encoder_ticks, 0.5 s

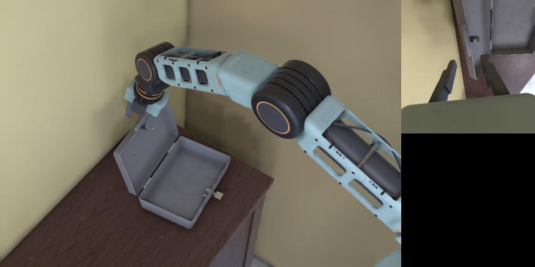R joints -15 65 -8 57 16 45 66, 791 172 1034, 23 12 -97, -86 -44 -25, 45. Torso joints 318. Camera -101 700 2272, 49 -39 -78, -60 -80 3
1875,2787,1957,2698,2226,2557,2795,45,318

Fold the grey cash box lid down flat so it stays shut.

1873,2790,1955,2698,2228,2552,2802,45,318
